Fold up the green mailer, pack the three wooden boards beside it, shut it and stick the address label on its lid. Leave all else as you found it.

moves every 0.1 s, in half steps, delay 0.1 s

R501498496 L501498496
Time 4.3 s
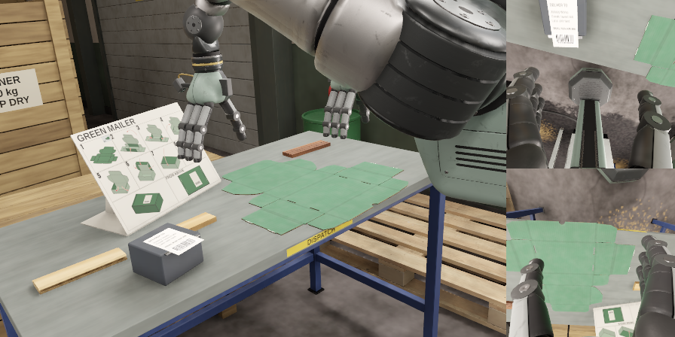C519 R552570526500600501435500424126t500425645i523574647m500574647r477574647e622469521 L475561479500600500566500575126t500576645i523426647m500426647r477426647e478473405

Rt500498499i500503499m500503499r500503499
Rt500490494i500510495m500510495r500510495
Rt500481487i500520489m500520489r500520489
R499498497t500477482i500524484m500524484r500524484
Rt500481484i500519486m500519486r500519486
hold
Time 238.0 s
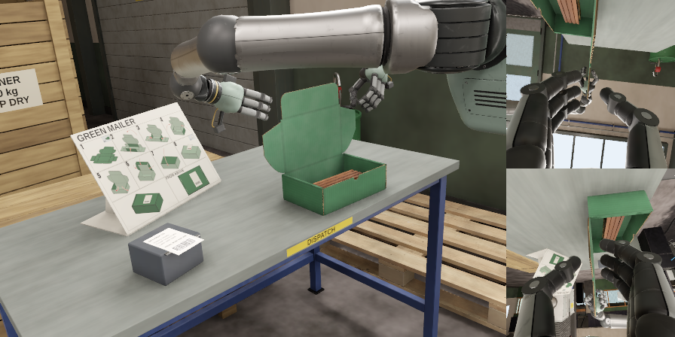C519 R578577617449577461558498419026t500478645i523521646m500521646r477521647e669503589 L498562560574542552441503581025t500522645i523479647m500479647r477479646e487512451

hold
hold
R500500496
hold
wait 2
L514498507
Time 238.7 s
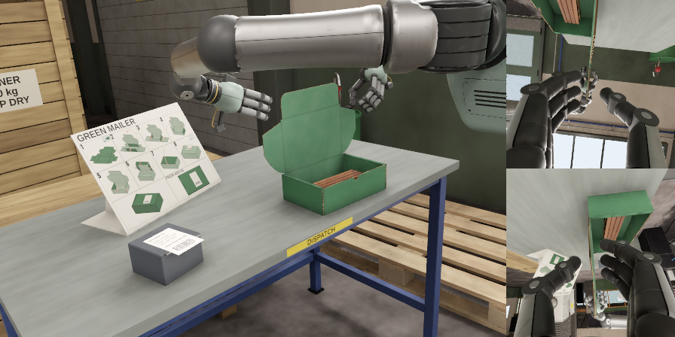C519 R578577616449577461558498419026t500478645i523521646m500521646r477521647e669503589 L498562560574542552441503581025t500522645i523479647m500479647r477479646e487512451

L528498517
L543498527
L553500535
L558500539
L554498537
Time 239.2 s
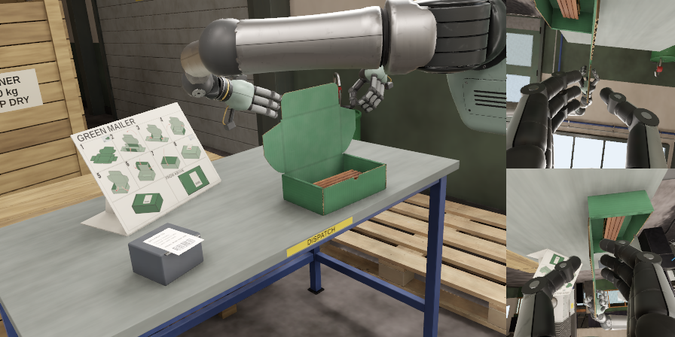C519 R578577616449577461558498419026t500478645i523521646m500521646r477521647e669503589 L508562567574542552442503581025t500522645i523479647m500479647r477479646e488515455

L546498530
L531498520500500500500t500499500i500503499m500502499r500501500
L518498509t500495500i500506499m500506499r500504500
Li500506500m500505500
Lt500495500i500505500m500504500r500504500
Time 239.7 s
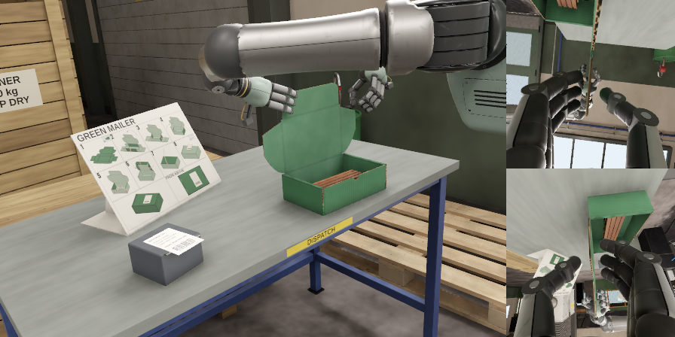C519 R578577616449577461558498419026t500478645i523521646m500521646r477521647e669503589 L517562573574542552442503581018t500519645i523484646m500483646r477482646e489516458

Lt500495500i500505500m500504500r500504500
Lt500495500i500505500m500505500r500504500
Lt500495500i500505500r500504500
Lt500495500i500505500m500505500r500504500
Lt500495500i500505500m500505500r500504500
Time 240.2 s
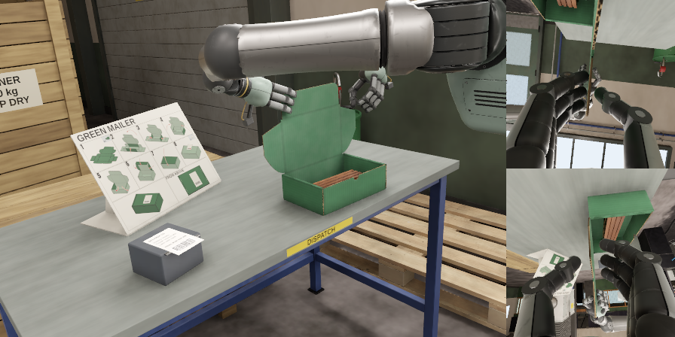C519 R578577616449577461558498419026t500478645i523521646m500521646r477521647e669503589 L517562573574542552442503581007t500513645i523490647m500488647r477486646e489516458

Lt500495500i500506500m500505500r500504500
Lt500495500i500501500m500505500r500504500
Lt500501500m500501500r500504500
Lr500505500
Lt500498499i500503499m500502499r500499500
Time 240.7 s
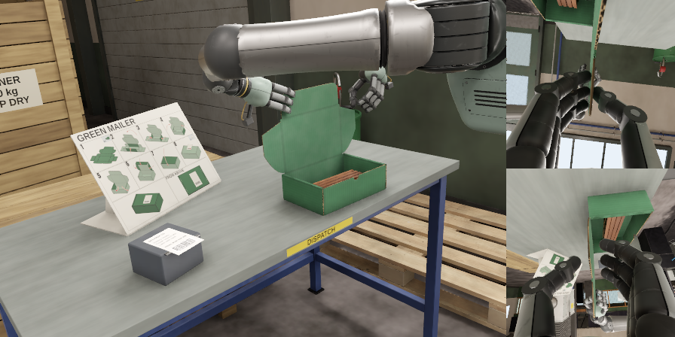C519 R578577616449577461558498419026t500478645i523521646m500521646r477521647e669503589 L517562573574542552442503581001t500511646i523492647m500492647r477492647e489516458

Lt500489496i500506498m500506498r500502499
Lt500481491i500510496m500509496r500506497
L503498497501500503500t500478488i500513494m500512494r500510495
L505498493514500509500r500510495
L509500486527500519500t500480489
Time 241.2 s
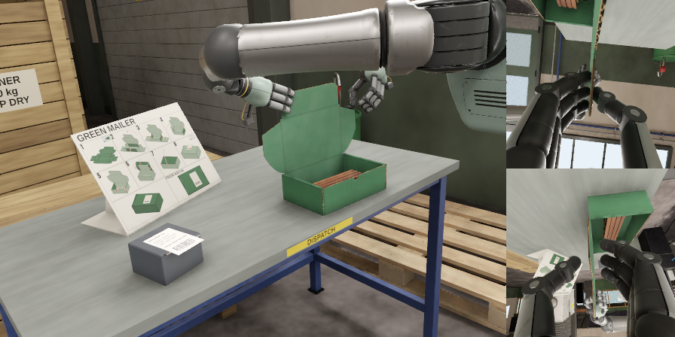C519 R578577617449577461558498419026t500478645i523521646m500521646r477521647e669503589 L517562573573542553442498581000t500508645i523493647m500493647r477493646e488516456

L514502480542500531500m500512495r500509496
L518504475554500539500
L519508473559500541500
L515514476563500543500i500517493r500505498
L514520480562500545500
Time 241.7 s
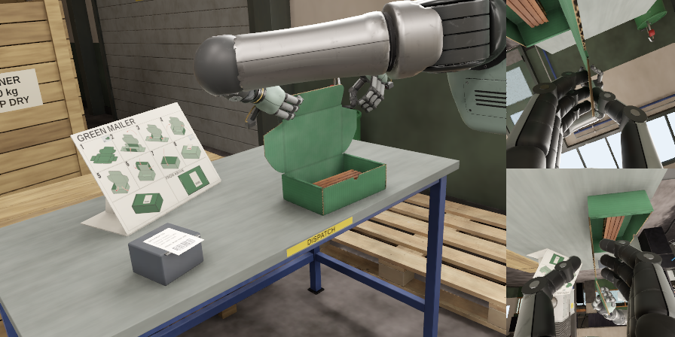C519 R578577616449577461558498419026t500478645i523521646m500521646r477521647e669503589 L521563567559535572453442567000t500509645i523490648m500493647r477497645e486521438

L513524481562500545500i500519492r500502499
L511528483563500543500
L507530486561500542500e506538485
L506532489562500545500
L504532495560500544500
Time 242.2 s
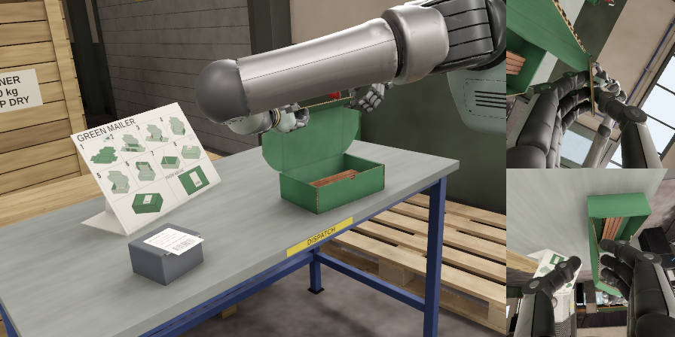C519 R578577616449577461558498419026t500478645i523521646m500521646r477521647e669503589 L524570564550508586489402515000t500509645i523491648m500494647r477496645e487531430

L501534498562498545500
L500534500562498545500
L497532503562498545500
L493530506559500543500
L497520503537500527500
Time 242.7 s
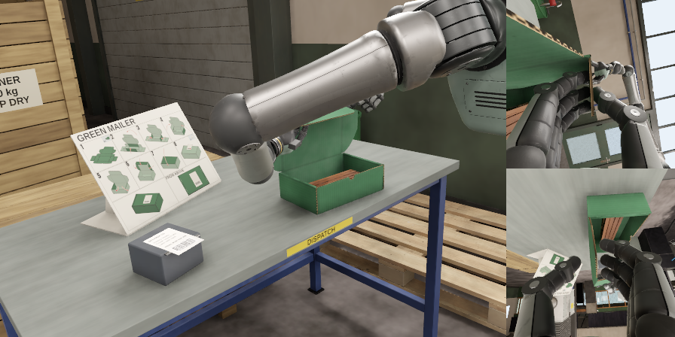C519 R578577616449577461558498419026t500478645i523521646m500521646r477521647e669503589 L523578565552483584525409466000t500509645i523491648m500494647r477496645e491546438

L500506500514498509500
hold
hold
L501498498502500501500
hold
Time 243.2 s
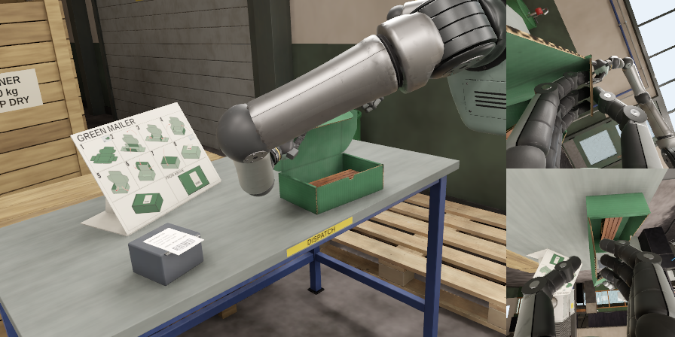C519 R578577616449577461558498419026t500478645i523521646m500521646r477521647e669503589 L523578565552480583528412461000t500509645i523492648m500494647r477495645e492548439

hold
L499504502514500509500
L499508502522500517500t500484492i500513494m500509496r500502500
L502502501507498505500t500495498i500505498m500503499r500501500
L503490497485498488500t500501500i500499500m500499500r500500499
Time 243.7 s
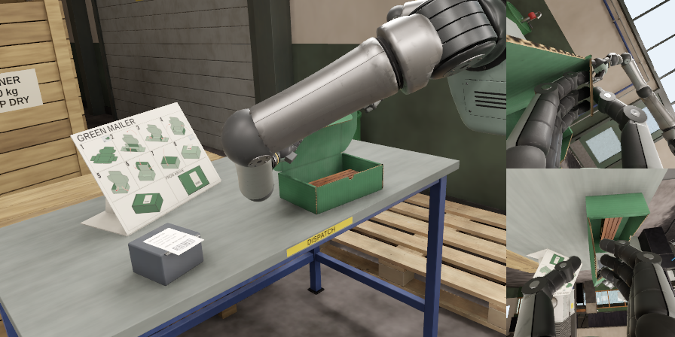C519 R578577616449577461558498419026t500478645i523521646m500521646r477521647e669503589 L522579565553476581532417455000t500509645i523491648m500493647r477495645e493551441

L505480491466500477500r500499500e479456475
L508476490452500467500m500499500
L507474492448500463500t500500499i500500499m500499499r500498500
L505474493448500463500t500502499i500497499m500497500r500496500
L501472496446500463500t500506499i500492499m500493500r500492500
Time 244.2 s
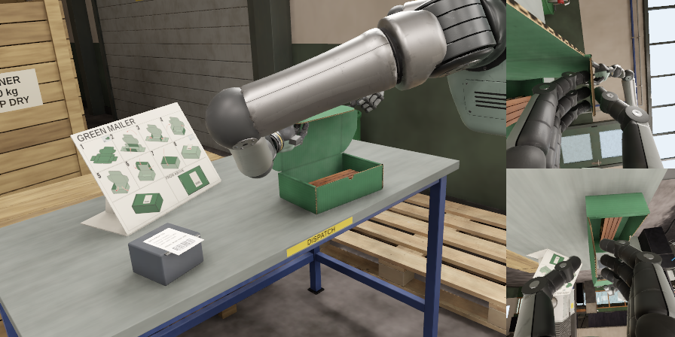C519 R578577616449577461558498419026t500478645i523521646m500521646r477521647e669503589 L523574564549497587504400494003t500513645i523489647m500492646r477493645e488538432

L499472497448500463500t500510499i500491499m500490500r500488501
L498476499460500470500t500512499i500491500m500489500r500488502
L497480497470500478500t500507500i500495500r500492501
L483486487480502486500t500502500
L465490474486502491500
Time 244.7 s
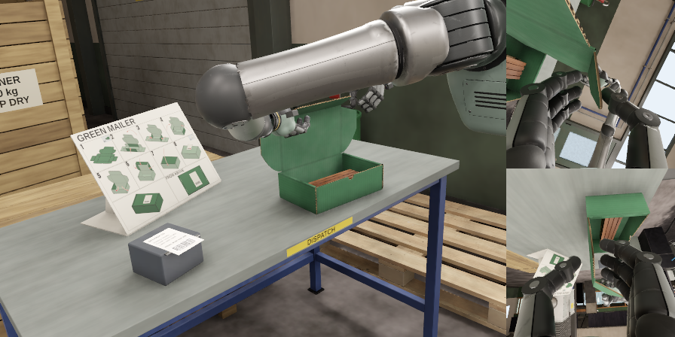C519 R578577616449577461558498419026t500478645i523521646m500521646r477521647e669503589 L521569563550515585479407529026t500524645i523479647m500479646r477480646e487529427

L440490460483500487500
L423488450476500485500e499468468
L416486450469500480500
L422486456462500477500
L441496476451496477500
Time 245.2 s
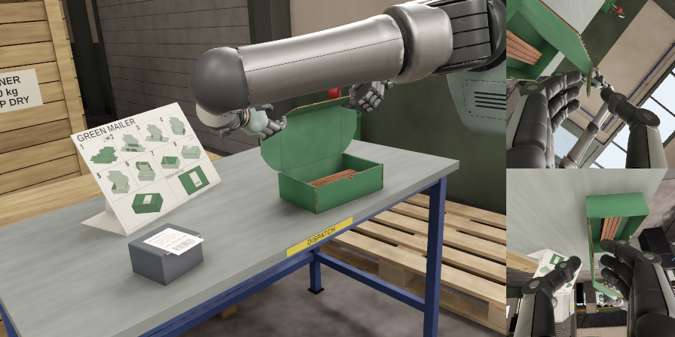C519 R578577616449577461558498419026t500478645i523521646m500521646r477521647e669503589 L501566551554527580464422551026t500523645i523479647m500479647r477479646e487522419

L463508497441490482500
L481518512431488485500
L488524521426488487500
L491526524425488489500
L491526524425488489500
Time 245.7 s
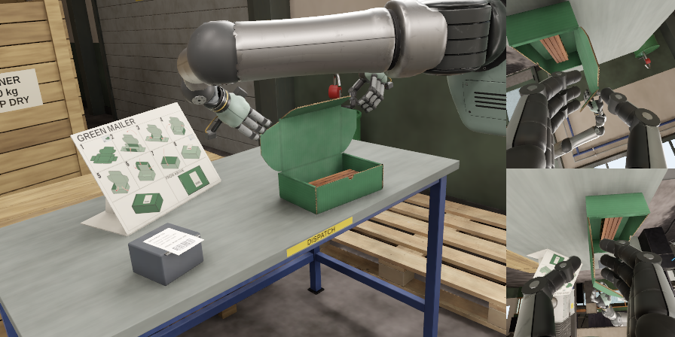C519 R578577616449577461558498419026t500478645i523521646m500521646r477521647e669503589 L494572553553563556447473580026t500523645i523479647m500479647r477479646e485511439

L495520519439490492500
L497512514456492497500
L500506504477496500500
L503500499
hold
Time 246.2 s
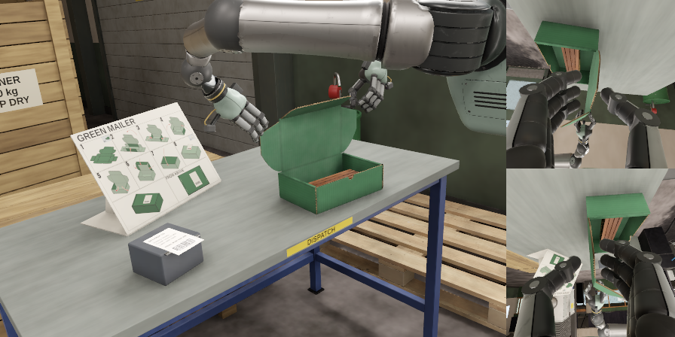C519 R578577617449577461558498419026t500478645i523521646m500521646r477521647e669503589 L493576556553577535442503581026t500523645i523479647m500479647r477479646e490504461

L501500496500500500500
L502502501
R501506496501502503500 L504506506502502501500
R503514493505506504500 L506512513505506504500
R500520487507508505500 L510520519507508505500
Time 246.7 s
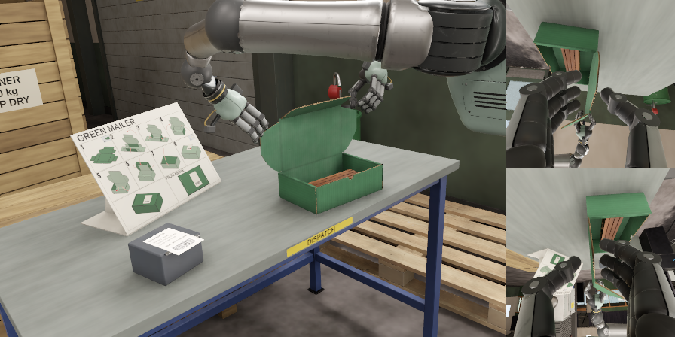C519 R578579616446577465556501417026t500478645i523521646m500521646r477521647e672505589 L493578558553577536444501583026t500523645i523479647m500479647r477479646e491505462

R493524485504506506500 L515526523509506505500
R487528484 L518532520
R480528484 L522532517502502501500
R478528483 L522534515
R480528484 L522530515502500501500e506514517
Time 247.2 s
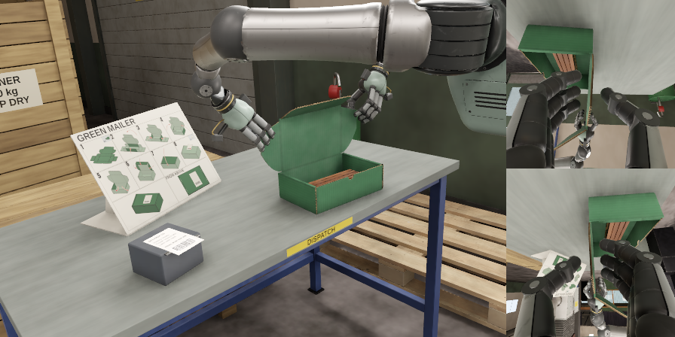C519 R574587612444576466554503416026t500478645i523521646m500521646r477521647e673510589 L498586563553577536446497584026t500523645i523479647m500479647r477479646e492510467

R485520488 L520524510
R491514490t500501500i500499500m500499500r500498500 L517516506t500499500i500502500m500502500r500501500
R496506494t500505500i500495500m500495500r500495500 L510508502t500496500i500505500m500505500r500504500
Li500505500
Rt500505500i500495500m500495500r500495500 Lt500496500i500505500m500505500r500504500
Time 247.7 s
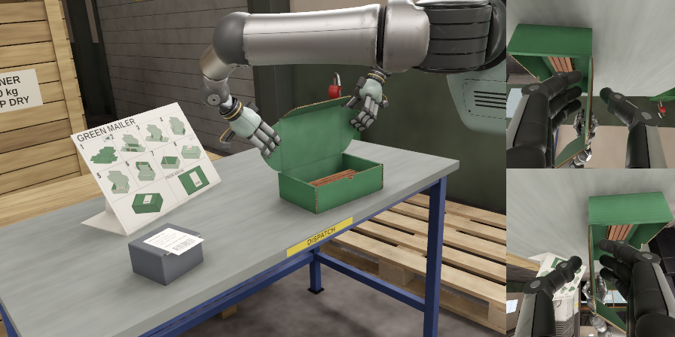C519 R571590611444576466554503416019t500481645i523517646m500518647r477518647e671512590 L501591565553577537446497584020t500520645i523483647m500482647r477482646e492512468

R501498496t500505500i500495500m500495500r500495500 Lt500496500i500505500m500505500r500504500
Rt500505500i500495500m500495500r500495500 Lt500496500i500505500m500505500r500504500
Rt500505500i500495500m500495500r500495500 Lt500496500i500505500m500505500r500504500
Rt500505500i500495500m500495500r500495500 Lt500496500i500505500m500505500r500504500
Rt500505500i500495500m500495500r500495500 Lt500496500i500505500m500505500r500504500
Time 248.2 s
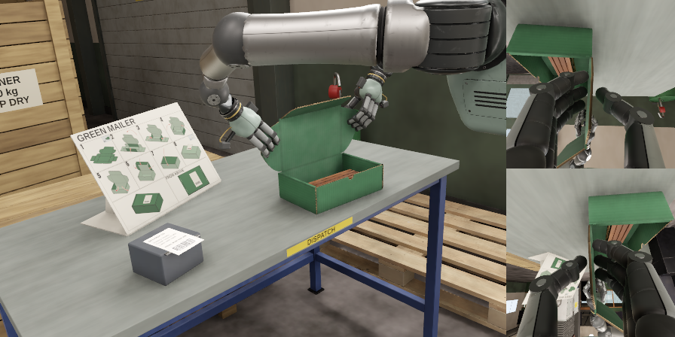C519 R571590611444576466554503416005t500487645i523510647m500511647r477511647e671512590 L501591565553577537446497584008t500515645i523490647m500489647r477487646e492512468

Rt500505500i500495500m500495500r500495500 Lt500496500i500506500m500505500r500504500
Rt500505500i500495500m500495500r500495500 Lt500496501m500505500r500504501
Rt500503498i500499499m500499499r500499499 Lt500496501r500504501
Rt500509496i500496498m500496498r500496498 Lt500501500i500501499m500501500r500505500
Rt500514492i500493496m500494496r500494496 Lt500496498i500504499m500503499r500502499
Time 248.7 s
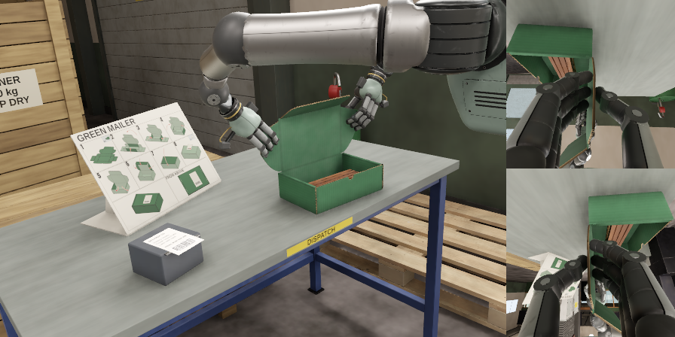C519 R571590611444576466554503416000t500490645i523507647m500507647r477507647e671512590 L501591565553577537446497584001t500512646i523494647m500493647r477493647e492512468

Rt500515492i500492496m500493496r500493496 Lt500490495i500507497m500506497r500503497
Ri500491497m500492497r500492497 Lt500484493i500509496m500509496r500506497
R501498496502502501500 L503498497500498500500t500484492i500509496m500509496r500506497
R503498493502514501500i500491496 L507498492500486500500i500510496
R506500485500530500500 L511498487500470500500m500509496
R509500476500548500500 L517500483503452499500
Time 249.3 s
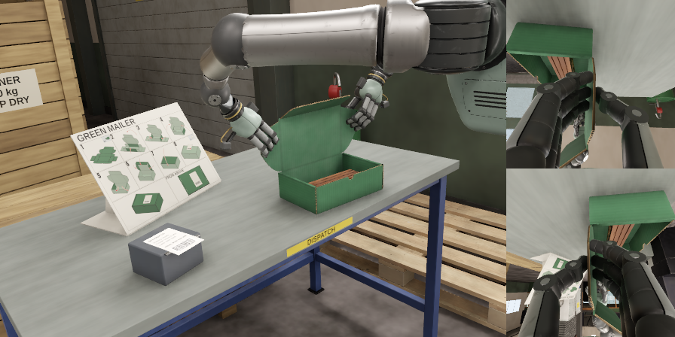C519 R571591610442576471548503412000t500491644i523506646m500507646r477507646e678514589 L501591565550577540440497580000t500510644i523495647m500494647r477494646e489514461

R509500471499562502500t500515493i500493497 L524500481503440499500i500509496
R505500470499568502500e558518488 L528498483503434499500
R501500468499570504500e538510491 L531498486503430497500
R495500468499570504500 L531498490503430497500
R493500467497570501500 L533498493503430497500e501512492
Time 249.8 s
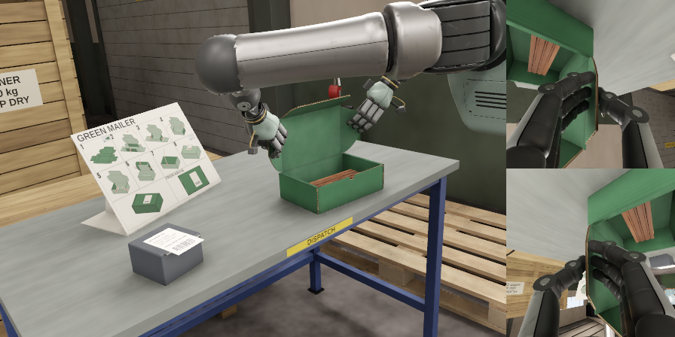C519 R573590604434575508490503401000t500491644i523505646m500506646r477507647e692518586 L507591560519576563405497532000t500511645i523497646m500495646r477493646e486522441

R488502470497570501500 L532500499501430498500i500506497r500507497e502504524
R485502471497570501500 L533500504501432498500
R484504475498568499500i500495498m500493497r500490496 L532500506501434498500
R482504480500564500500e374510513 L529500509503436499500
R478502483500564500500 L527500512502436501500
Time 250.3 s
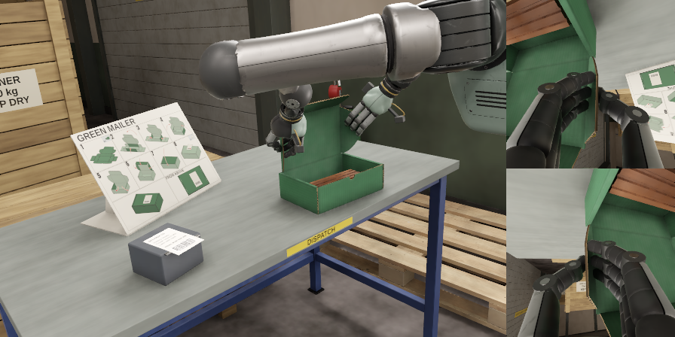C519 R570590597451575544433500426000t500491644i523505646m500506646r477508647e671519590 L513591560480575563405500470000t500511645i523497646m500495646r477492646e488523455

R478504485500562500500e338494488 L524500515500438500500
R479502488500556500500e343452475 L522500517500446500500
R485502490500546500500e364418464 L521500512500456500500e559462612
R493500495501532498500e410430466 L512498507500470500500e543438578
R500498500501516498500e456468481 Le526460538
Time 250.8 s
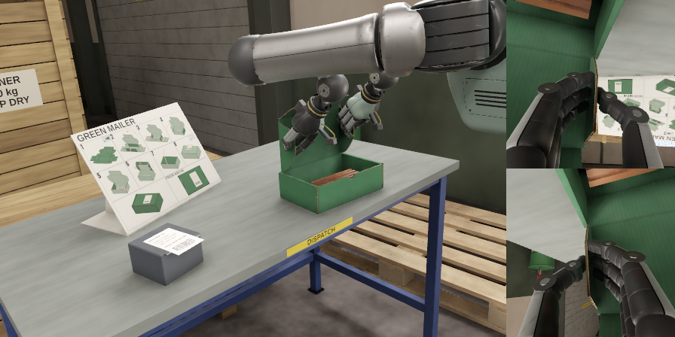C519 R565591594475574562406498465000t500491644i523505646m500506646r477508647e636507584 L519591563454575548430502429000t500510644i523497646m500495646r477492646e501517484

L501496498499496502500
hold
L501498498
Ri500496498r500488494
R504500500500500500500t500512495i500497499m500495498r500491496 L501498498500500500500t500488495i500503499m500507497r500507498
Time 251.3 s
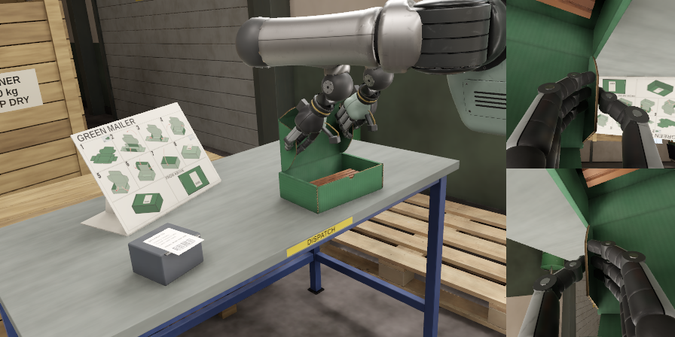C519 R565590594478575563405499469000t500491644i523505646m500507646r477509647e635506583 L518591564452574546432501427000t500510644i523497646m500495647r477491647e502515485

R508500501500490500500t500504499i500499500m500498500r500497499e519488507 L498498495500510500500t500496498i500501499m500502499r500502499e487488482
R511500504500476500500t500499500i500501500m500501500r500500501e546476515 L493498491500524500500t500501500i500499500m500499500r500500499e469478456
R516500508500462500500 L490500488498538499500r500499500
R520502510498450499500i500501500r500501500 L486500486498550499500i500499500m500499500
R521500512498444499500t500500499i500502500m500501500 L481498487499556502500t500500499i500499500m500499500r500499500
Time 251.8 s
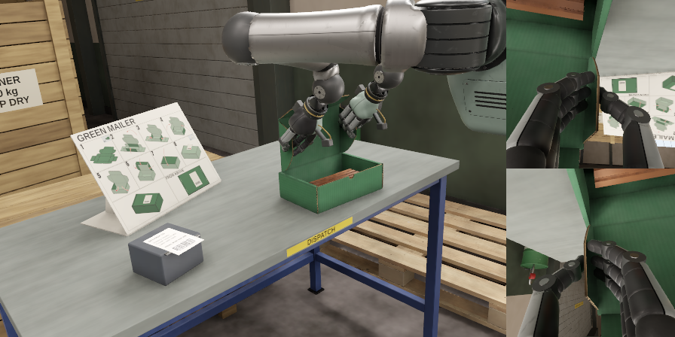C519 R568591596463575555417500445001t500488645i523506646m500508646r477510648e652503588 L516591562465575556415500447002t500513645i523496646m500493647r477490647e493513469

R518498515500442500500t500498499i500504500m500503500r500503499 L481498489501556503500t500503500i500497500m500497500r500497500
R515496516502442501500t500493499i500509500m500507500r500507499 L480496490500558500500t500507500i500491500m500492500r500493500
R515494516502444501500t500488499i500512500m500510500r500509499 L479496492500556500500t500512500i500486501m500488500r500491500
R512494513501454503500t500487500i500512501m500511500r500509500 L482496496502546501500t500512500i500485501m500488500r500490500
R509494510501466503500t500498501i500503501m500503500r500501500 L487496495502534501500t500501500i500496500m500498500r500501500
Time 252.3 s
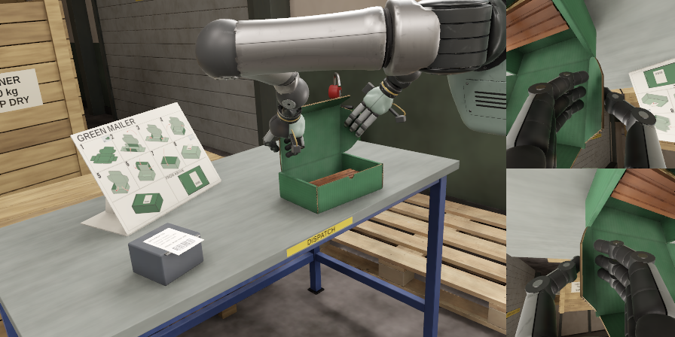C519 R571591600442575532453502412021t500479644i523517646m500517646r477519647e682507588 L511591560495575566400498495022t500523645i523483647m500482647r477481647e486514445

R517484500500480500500t500499501i500503500m500503500r500501500 L493484485501518498500t500501500i500498500m500498500r500499500
R529466492500490500500t500498500i500504500m500504500r500503500 L497468469501508498500t500502500i500496500m500497500r500497500
R545446483t500493500i500508500m500508500r500507500 L499446452500506500500t500507500i500492500m500492500r500492500
R555432480498498499500t500490500i500510500m500510500r500510500 L496434441498502499500t500510500i500490500m500490500r500490500
R549442488488508498500t500488500i500511500m500511500r500511500e539470482 L491442450493490491500t500511500i500489500m500489500r500489500
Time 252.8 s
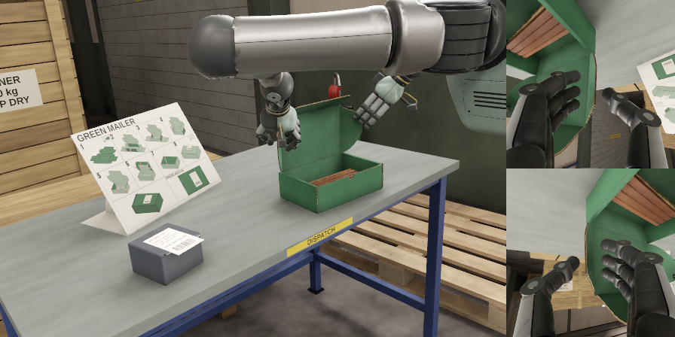C519 R580580597439575526463501407035t500473645i523525647m500525646r477525647e696504584 L509580551502575566400498505035t500528645i523475647m500475647r477475647e485511432

R538458501476524495500t500490500i500510500m500510500r500510500 L485460465485476482500t500510500i500490500m500490500r500490500
R523482519463540490500t500494500m500506500 L474482488475462469500t500506500
R512498530454552487500 L467498503470450461500t500503500e502472552
R508502535447556487500 L463500508467444458500t500501500
R509500533447556487500 L466500506466444460500
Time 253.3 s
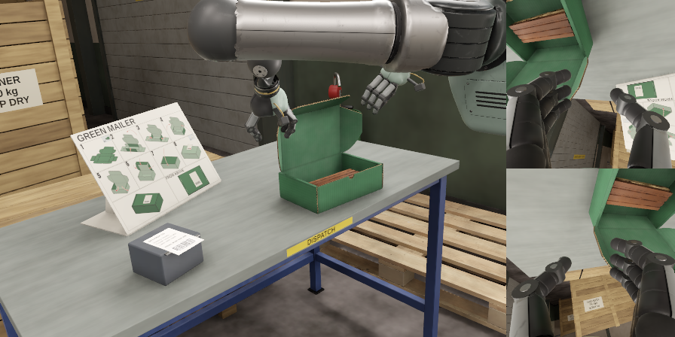C519 R587576602453587516430475433053t500464645i523535647m500534646r477535647e693497584 L502576547504587549410524465053t500537645i523466647m500466647r477466647e486504438

R510500529449556487500 L470500506468444460500
R504502529449556487500 L471504508469442458500
R490512526449556487500 L478512518469444458500
R476520525449556487500e422508514 L486520531467444458500
R467524524449556487500 L492526540466444460500e530506603
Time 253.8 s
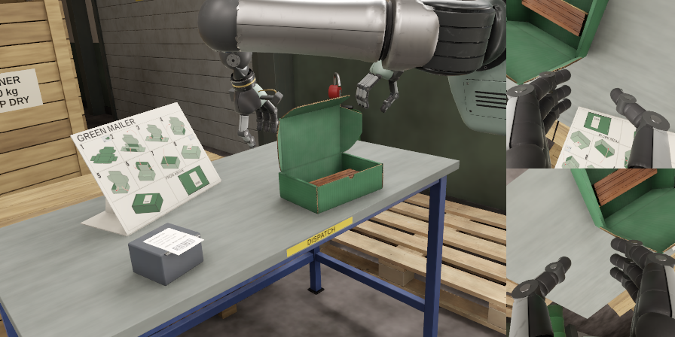C519 R586579610466594492406466494053t500464645i523535647m500534646r477535647e678498588 L496579551522594527455534417053t500537645i523466647m500465647r477465647e489504458

R466524522449556487500 L494526538468444460500e539498602
R467526520449554487500 L495526537468444460500e551500609
R470524519451554488500 L493524536470446461500e562504613
R475518514461544490500 L493518530478456468500e560516595
R484514509472532494500 L495510519484468479500e553528575
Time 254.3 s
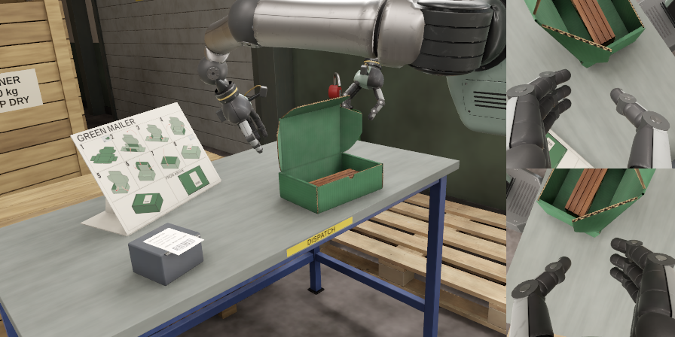C519 R577585615466587465415488551053t500464645i523535647m500534646r477535647e656506589 L494586562545588517511513401053t500537645i523465647m500465647r477465647e502505485

R490506503486516497500 L500506506492484488500e536522547
hold
R502496494502500501500
hold
hold
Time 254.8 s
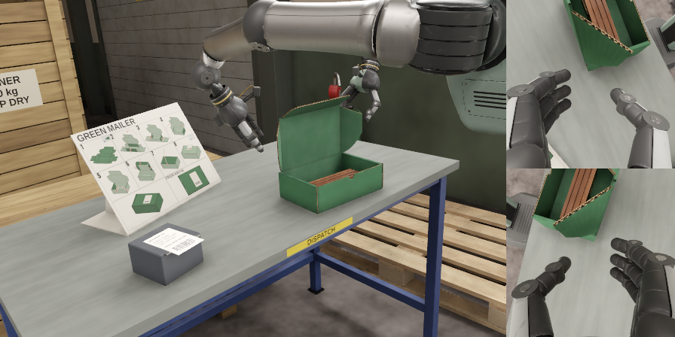C519 R576586616464585462419492558053t500464645i523535647m500534646r477535647e653507588 L494586563549586517519508402053t500537645i523465647m500465647r477465647e506507490

hold
hold
L505498493
hold
L505498493
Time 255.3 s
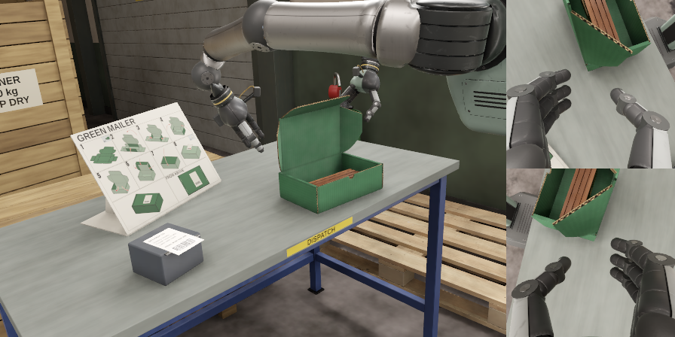C519 R576586616464586462419492558053t500464645i523535647m500534646r477535647e653507588 L494587563549586517519508402053t500537645i523465647m500465647r477465647e506507489

hold
hold
R495498492 L513500499500498500500
R484498486 L523500502
R475500476500498500500 L531498507500496500500
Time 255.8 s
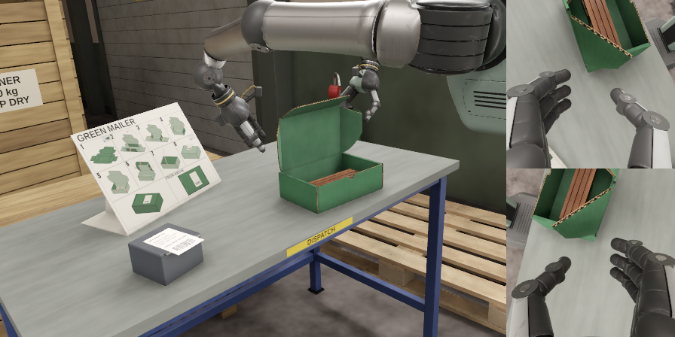C519 R574586615464586462419492558053t500464645i523535647m500534646r477535647e652508588 L496587564549586517520508402053t500537645i523465647m500465647r477465647e505507488

R469500469500496500500 L543498512500496500500
R468498467 L547498511
R468498467 L546498513
R471498464 L544498512
R473500464 L544498512
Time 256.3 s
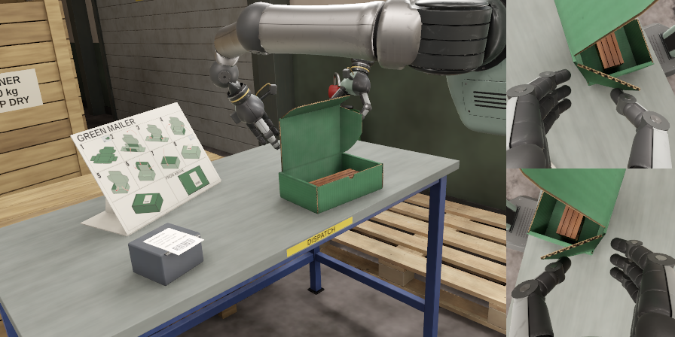C519 R565587607465586462418492556053t500464645i523535647m500534646r477535647e649509588 L507587568548586518521508403053t500537645i523465647m500465647r477465647e503509486

R479498471 L537498510
R485498477 L530500505
R498504478505500504500 L522504493504498501500t500499500
R509508476511500506500 L520506482511498506500
R520512469515500510500 L522512470517500511500
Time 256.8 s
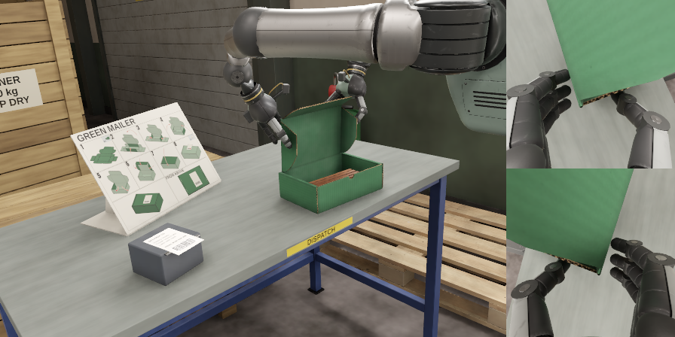C519 R562588601464586465418488556053t500463645i523535647m500534646r477535647e653511589 L514588568546586520521512403054t500537645i523465647m500465647r477465647e499511480

R525518462519500513500 L525518462520500514500
R525524462520500516500 L527522463522500515500
R523526466522500517500e570522501 L525526467523500513500
R521532467522500517500e563520496 L523534468523500513500
R519536471522502517500i500499500 L522538470522500515500
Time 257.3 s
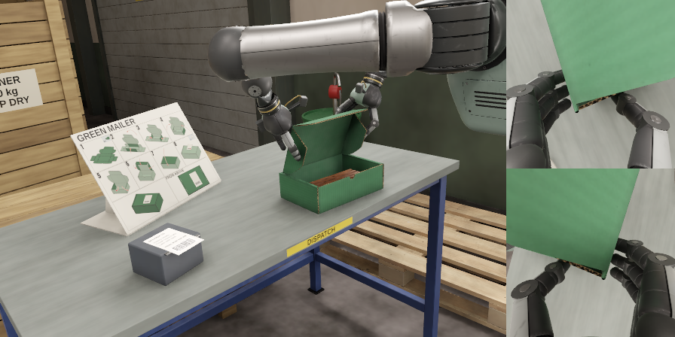C519 R568594592452586482421466551053t500463645i523536647m500534646r477535647e674517590 L520595560534586538518534408053t500536645i523464647m500465647r477465647e489519458

R516542474523500517500 L519540473524500515500
R515542478523500517500 L517540478524500515500i500502500
R510532485519500513500 L512534485519500511500
R506526489514500509500 L508526490514500509500i500503500
R502514494509500505500 L505516493t500500499
